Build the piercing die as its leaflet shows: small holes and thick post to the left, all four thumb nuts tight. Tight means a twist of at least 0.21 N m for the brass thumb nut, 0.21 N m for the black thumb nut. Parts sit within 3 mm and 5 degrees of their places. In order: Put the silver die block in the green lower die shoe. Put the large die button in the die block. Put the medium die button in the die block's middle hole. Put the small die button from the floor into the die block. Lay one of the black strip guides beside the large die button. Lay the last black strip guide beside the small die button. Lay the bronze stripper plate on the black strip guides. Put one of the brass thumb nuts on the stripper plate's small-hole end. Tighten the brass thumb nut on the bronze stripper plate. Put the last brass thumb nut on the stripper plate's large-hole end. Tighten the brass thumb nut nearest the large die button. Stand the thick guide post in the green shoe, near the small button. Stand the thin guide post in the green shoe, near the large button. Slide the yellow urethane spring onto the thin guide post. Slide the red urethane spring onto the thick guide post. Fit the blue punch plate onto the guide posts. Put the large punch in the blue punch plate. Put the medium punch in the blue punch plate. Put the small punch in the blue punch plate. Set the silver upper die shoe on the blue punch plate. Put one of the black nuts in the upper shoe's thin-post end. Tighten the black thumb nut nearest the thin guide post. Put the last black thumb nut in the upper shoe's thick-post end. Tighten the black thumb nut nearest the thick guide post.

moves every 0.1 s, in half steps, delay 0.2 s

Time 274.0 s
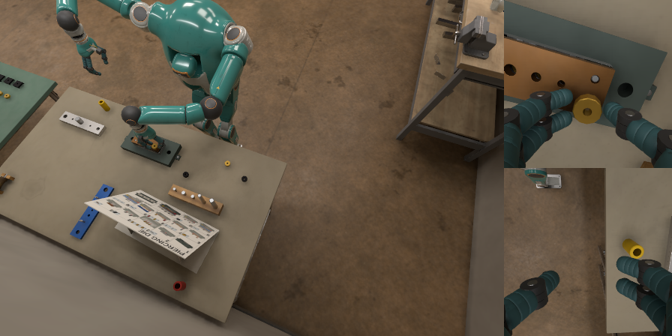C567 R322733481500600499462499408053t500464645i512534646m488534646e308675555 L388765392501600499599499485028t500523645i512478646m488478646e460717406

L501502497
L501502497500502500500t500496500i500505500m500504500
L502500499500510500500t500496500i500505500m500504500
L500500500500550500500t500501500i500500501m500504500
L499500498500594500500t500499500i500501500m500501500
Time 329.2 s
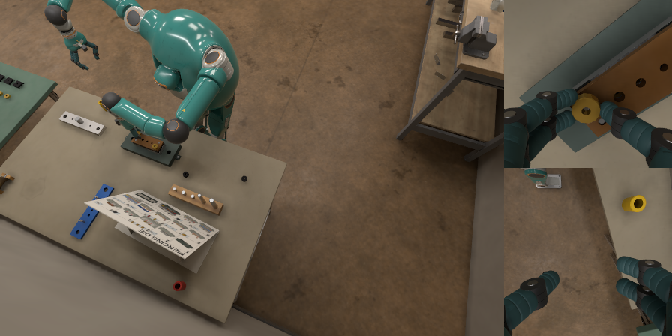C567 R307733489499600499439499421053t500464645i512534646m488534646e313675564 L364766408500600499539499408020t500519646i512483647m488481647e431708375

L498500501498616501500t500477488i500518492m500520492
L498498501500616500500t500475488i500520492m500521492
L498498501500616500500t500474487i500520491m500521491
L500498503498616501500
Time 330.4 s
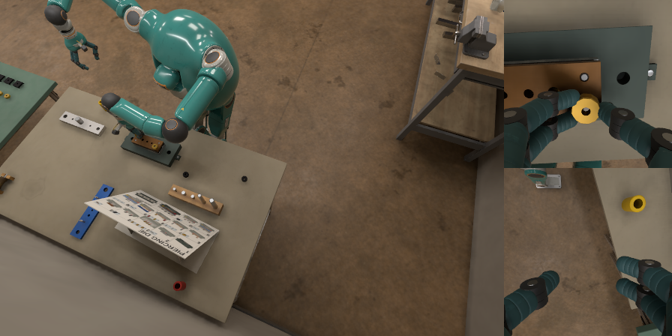C567 R307733489499600499439499421053t500464645i512534646m488534646e313675564 L364766408499600500415499552016t500517645i512485646m488483646e431707375

L501498502500548500500t500477489i500518493m500519493
L501498502500548500500t500474487i500520492m500521492
L503498500500550500500t500479490i500516494m500517494
L503498500500550500500t500482492i500514495m500515495
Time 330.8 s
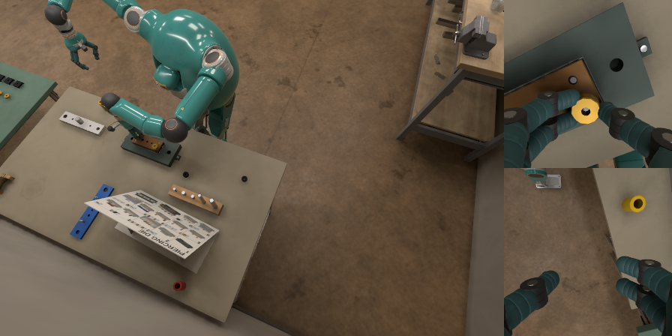C567 R307733489499600499439499421053t500464645i512534646m488534646e313675564 L364766409500600501440500580016t500517645i512484646m488483646e430707375

L503498500500548500500t500481491i500515494m500516494
L503498500500548500500t500478490i500517493m500518493
L503498500500548500500t500475487i500520491m500520491
L503498500500548500500t500474487m500521491
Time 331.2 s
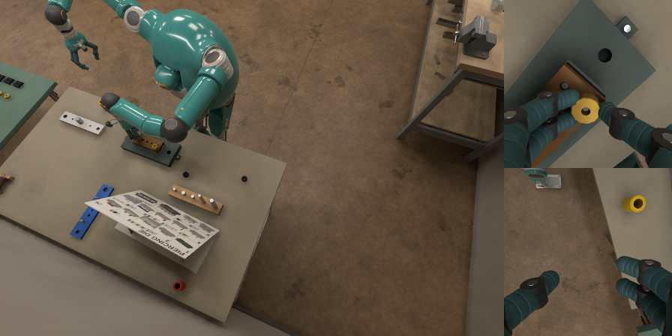C567 R307733489499600499439499421053t500464645i512534646m488534646e313675564 L364766409500600501474500596016t500517645i512484646m488483646e430706375

L503498500500548500500
L503498500500550500500
L503498500500550500500
L503498500501548502500
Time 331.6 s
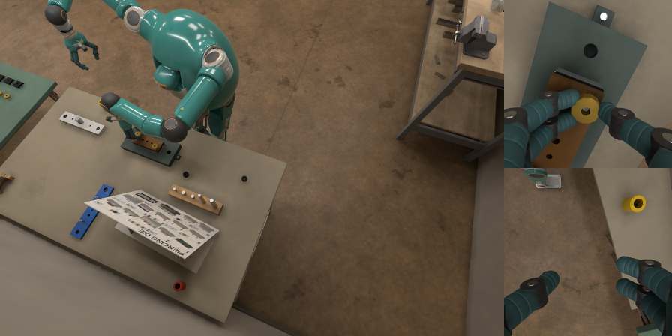C567 R307733489499600499439499421053t500464645i512534646m488534646e313675564 L364766409501600500510500600016t500517645i512484646m488483646e430706375

L503498500501548502500
L503498500500546500500
L502498499500536500500
L502498499500524500500
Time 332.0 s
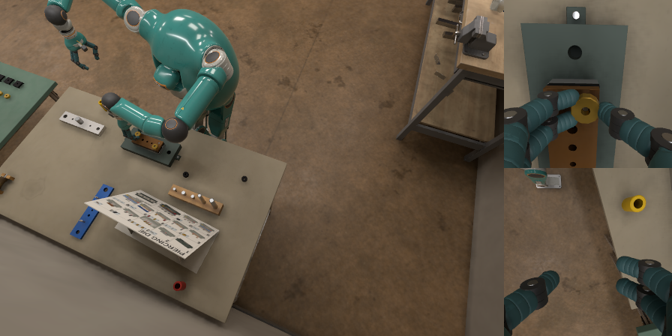C567 R307733489499600499439499421053t500464645i512534646m488534646e313675564 L364766409500600501541499591016t500517645i512484646m488483646e431706375

L502498499500518500500
L502498499500518500500
L500500500500500500500
hold
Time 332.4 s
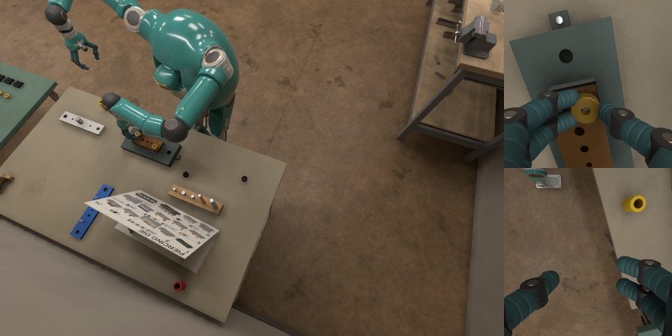C567 R307733489499600499439499421053t500464645i512534646m488534646e313675564 L364766409500600500562500578016t500517645i512484646m488483646e431706375

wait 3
Lt500476487m500520492
L502498499t500488495i500510497m500510497
L500498497500500500500t500501500i500500501m500500501
Lt500502500i500498500m500498500
L502498499500490500500t500502500i500497500m500497500
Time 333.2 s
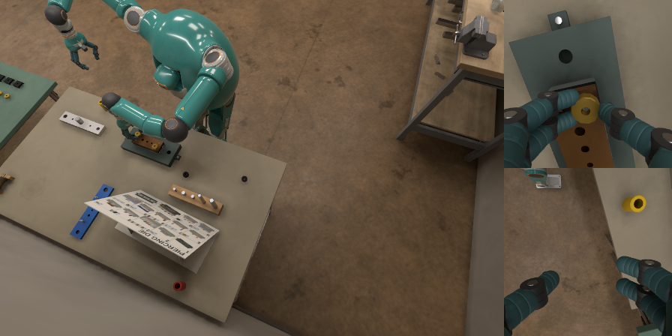C567 R307733489499600499439499421053t500464645i512534646m488534646e313675564 L364766409500600500562500578017t500517645i512484647m488483646e431706375

L500498500500450500500t500502499i500496499m500496499
L498500501500418500500t500502500
L498500501500438500500t500502500
L500500500t500501500m500499500
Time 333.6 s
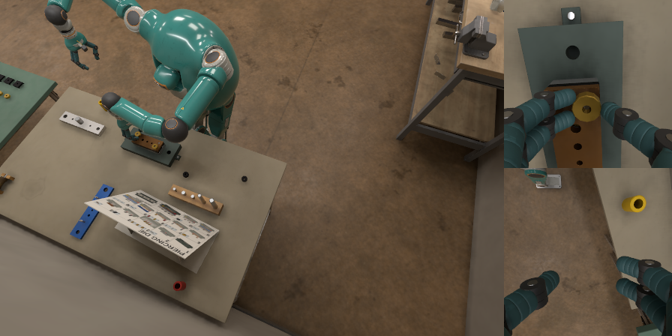C567 R307733489499600499439499421053t500464645i512534646m488534646e313675564 L364766408500600500540500591023t500521645i512480647m488480646e431706375

hold
L500500500500500500500i500499500
Lt500501500
Lt500498501i500503501m500503501
Lt500497501m500504501
L501500502500502500500i500504500m500504500
